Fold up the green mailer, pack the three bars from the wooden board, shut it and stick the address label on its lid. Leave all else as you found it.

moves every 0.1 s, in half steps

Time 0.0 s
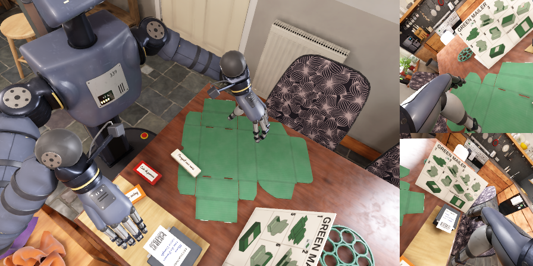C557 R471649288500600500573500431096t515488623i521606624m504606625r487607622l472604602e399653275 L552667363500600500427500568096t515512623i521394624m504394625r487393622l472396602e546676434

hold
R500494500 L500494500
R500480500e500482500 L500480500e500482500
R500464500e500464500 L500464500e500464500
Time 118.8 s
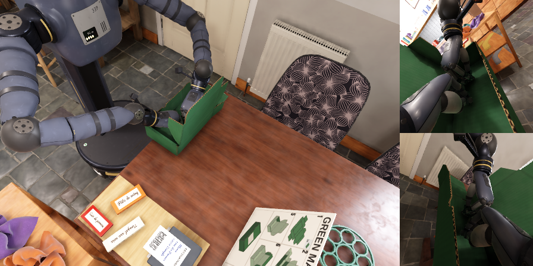C557 R493713391521598501589480541000t512548622i521544623m505551625r488550621l473553610e403642335 L506713402499598479542519589000t512449621i521456623m504448625r487449621l472447609e513672510

Ri498489494 L504484507505500504500t506479488i499510495m501510495
Rt506526486 L506442510504496507500t506481490i499509495m501510495
L505408512501488511500t505493496i500502498m501504497r500497500l500497500e522458519
R495548488 L506412524501480517500t505509502i501491502m500497499r500493500l501495500
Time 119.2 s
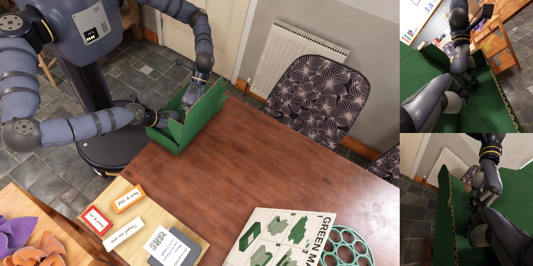C557 R493713391521598501589480541000t513548622i521544623m505551625r488550621l473553610e402642335 L505702404496598481538519591000t510449621i519454623m503446626r487449621l472447609e516667512

L512428539502470528500t505519504i502485502m500494499r500493500l500489500
L517450551503464534500t504517504i501486502m500495500r500493500l500494500
L520468554500460535500t504522505i501483503m500492500r500491500l500491500
L522482554500460535500t503511502m501495500r500494500l500495500
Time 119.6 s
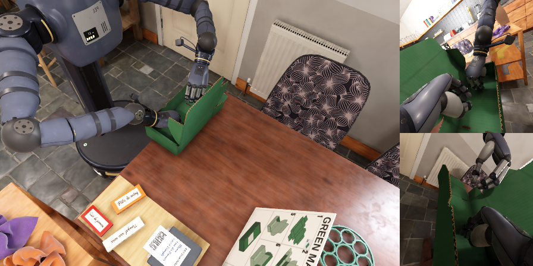C557 R493713391521598501589480541000t513548622i521544623m505551625r488550621l473553610e402642335 L507689415480595478508524597011t515466624i521440625m503440625r487439621l473437610e516661526

L522490554500460535500t500511500i500490500m501490500r500490500l500492500
L518496555500460535500t500505500i500495500m500495500r500495500
L513500556500462535500t500509500i500491500m500491500r500491500l500491500
L505504555498462535500t500505500i500495500m500495500r500496500l500495500
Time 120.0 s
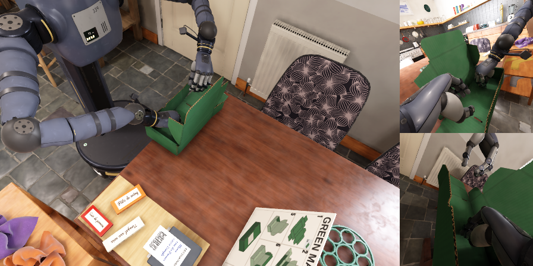C557 R493713391521598501589480541000t513548622i521544623m505551625r488550621l473553610e402642335 L509686427463588469473522594030t515476624i521431625m504431625r487430621l473428610e510656543

L499508556499460533500t500508500i500492500m500492500r500493500l500492500
L490512557496460534500t500505500m500496500l500495500
L485514558495460534500t500507500i500494500m500494500r500493500l500493500
L481516551496464530500t500506500i500495500m500495500r500495500
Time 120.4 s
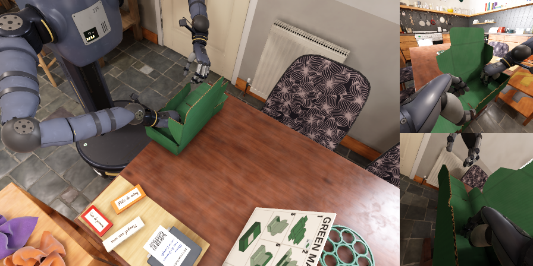C557 R493713391521598501589480541000t513548622i521544623m505551625r488550621l473553610e402642335 L506687440455576453442514580045t515483624i521423625m504423625r487422621l473420610e502643560

L483516539497472524500t500506500i500495500m500494500r500494500l500495500
L485516531498478520500
L488516528499480518500i500498500
L487518525499484516500t500502500i500497500m500498500r500498500l500498500
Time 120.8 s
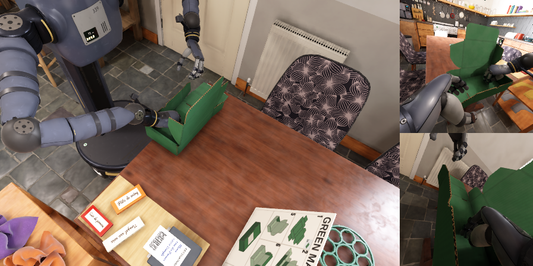C557 R493713391521598501589480541000t513548622i521544623m505551625r488550621l473553610e402642335 L502689449454568443426506567056t515489624i521418625m504417625r487417621l473415610e497631566

L481522522500488515500i500498500
L479524521502490513500
L482524520503490511500
L482526520503490511500
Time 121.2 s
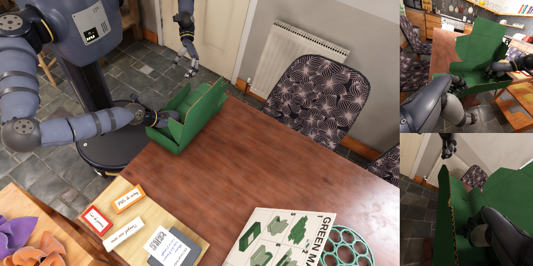C557 R493713391521598501589480541000t513548622i521544623m505551625r488550621l473553610e402642335 L496693454452564440421498561059t515490624i521416625m504416625r487415621l473413610e495626568

L488546513506494510500
L496576499510498509500
L515574484507500504500t500501500
L536542469501500496500
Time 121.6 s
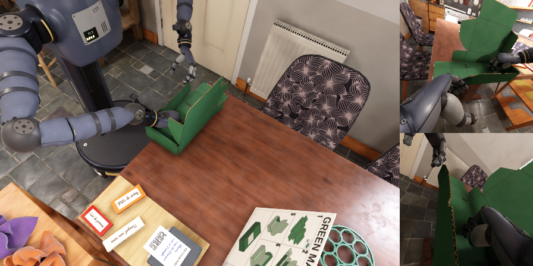C557 R493713391521598501589480541000t513548622i521544623m505551625r488550621l473553610e402642335 L495705455450564441420491559059t515490624i521416625m504416625r487415621l473413610e497633565

L547518459496500493500t500502500i500498500m500498500r500498500l500498500
L549508454494500492500t500501500i500499500m500499500r500499500l500499500
L543506450493498494500t500504500i500496500m500495500r500496500l500497499
L532504445495498496500t500501500i500499500m500497500r500499500l500499500
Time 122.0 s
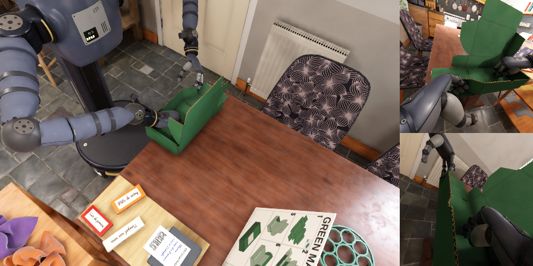C557 R493713391521598501589480541000t513548622i521544623m505551625r488550621l473553610e402642335 L504707446454564438419498559062t515492624i521415625m504414625r487414621l473411609e502641560

L517504440493500502500t500504500i500494500m500495500r500496500l500497499e527530464
L502500436490500506500t500499500i500498500m500501500r500501500l500499500e523536463
L488498440485500510500m500502500l500501500
L474498447481500515500t500499500m500501500r500501500l500501500
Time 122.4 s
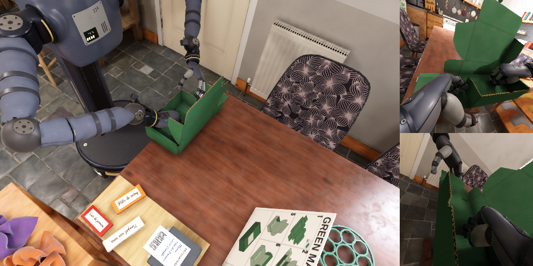C557 R493713391521598501589480541000t513548622i521544623m505551625r488550621l473553610e402642334 L504706433451557434419500559066t515493624i521413625m504413625r487413621l473410609e506649552

L472496461476500518500t500495500i500505500m500505500r500505500l500505500
L474494476474500520500t500494500i500506500m500506500r500506500l500506500
L484500489481498515500t500488500i500512500m500512500r500512500l500512500
L493502494t500489500i500499500m500512500r500512500l500512500
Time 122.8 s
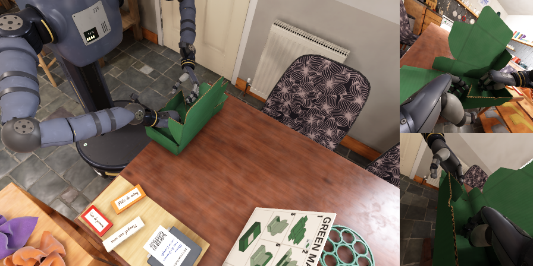C557 R493713391521598501589480541000t513548622i521544623m505552625r488550621l473553610e402642334 L498704428446538425419500559053t515487624i521418625m504420625r487420622l473418609e499663553

L497502495t500490500m500512500r500512500l500512500
L498504493m500502500r500509500
Lm500498500l500505500
L501504496t500497500r500505500l500505500
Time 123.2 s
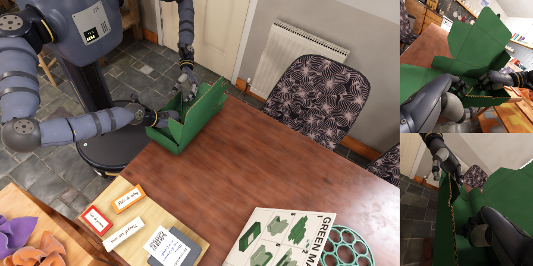C557 R493713391521598501589480541000t513548622i521544623m505551625r488550621l473553610e402642334 L496704427446538425419500559042t515477624i521415625m504426625r487432622l473430609e498664553

Lt500496500r500502500l500505500
Lt500496500r501500500l500505500
Lt500496500l500505500
Lt500496500l500505500
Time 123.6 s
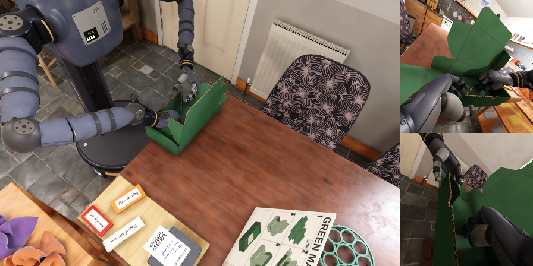C557 R493713391521598501589480541000t513548622i521544623m505551625r488550621l473553610e402642334 L496704427446538425419500559038t515473624i521415625m504424626r488432622l473437609e498664553

Lt500496500r500501500l500505500
Lt500496500l500505500
Lt500496500l500505500
Lt500496500l500505500
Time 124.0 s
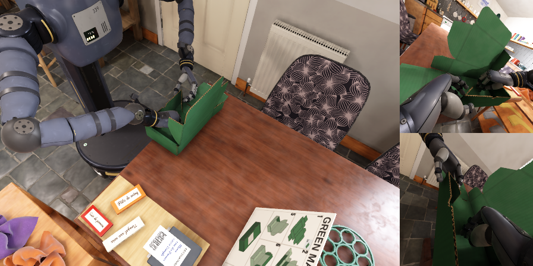C557 R493713391521598501589480541000t513548622i521544623m505551625r488550621l473553610e402642334 L496704427446538425419500559033t515468625i521415625m504424626r488432622l473443609e498664553

Lt500496500l500504500
Lt500496500l500501500
Lt500496500
Lt500496500l500499500
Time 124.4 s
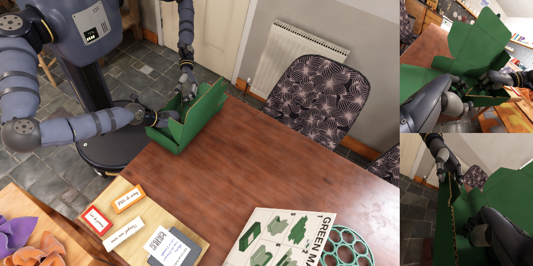C557 R493713391521598501589480541000t513548622i521544623m505551625r488550621l473553610e402642334 L496704427446538425419500559029t515463625i521415625m504424626r488432622l472445610e498664553

Lt500496500
Lt500496500
Lt500494497i500504500m500503499r500494500l499486500
Lt500494497l500479500
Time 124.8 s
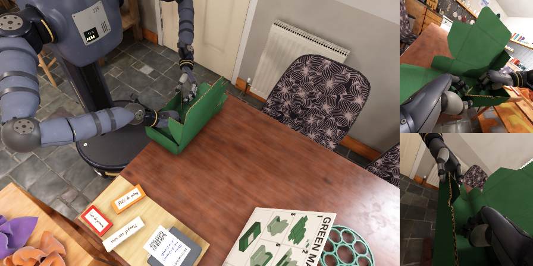C557 R493713391521598501589480541000t513549622i521544623m505551625r488550621l473553610e402642334 L496704427446538425419500559024t515460624i521417625m504425625r488429622l472437610e498664553

L505504495t501492497i500506500m500505499r500497499l500484499
Lt501492498
Lt501491497r500502500
Lt501490497i500502500r500501500
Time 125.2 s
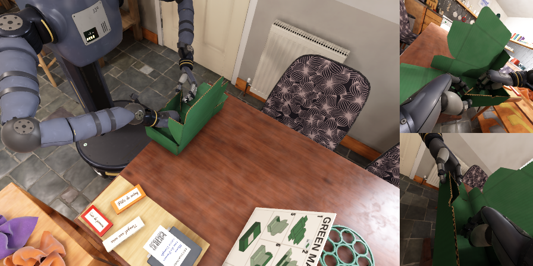C557 R493713391521598501589480541000t513549622i521544623m505552625r488550621l473553610e402642335 L496704427446538425419500559019t515458624i521421625m504427625r488428622l472426609e498664553

Lt501489496i500503499m500504499
Lt501489496
Lt501489496i500503500m501505499r500501500l500501500
Lt502488496i500503500m501505499
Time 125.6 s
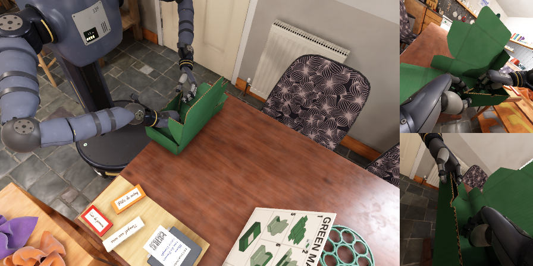C557 R493713391521598501589480541000t513549622i521544623m505552625r488550621l473553610e402642335 L496704427446538425419500559013t515455623i521425625m504429625r488429621l472426609e498665553

Lt502488495i500503500m500505499r500502500
Lt501487495i500504500m500506499l500502500
Lt501486495i500504500m500506499r500502500
Lt502485494i500504499m500506498r500502500
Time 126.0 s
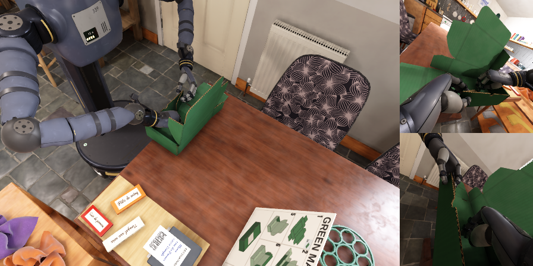C557 R493713391521598501589480541000t513549622i521544623m505552625r488550621l473553610e402642335 L496704427445537425419500559006t515452623i521429625m504432625r488431621l472428609e498665553

Lt502483494i500504499m500506498r500502500l500502500
Lt502483493i500504499m500506498r500502500
Lt502482492r500502500
Lt503481491i500504499m500506498r500503499l500501500
Lt503480491m500507498l500501500
Lt503479490i500505499l500502500
Lt503477489i500506499m501507498r500502500
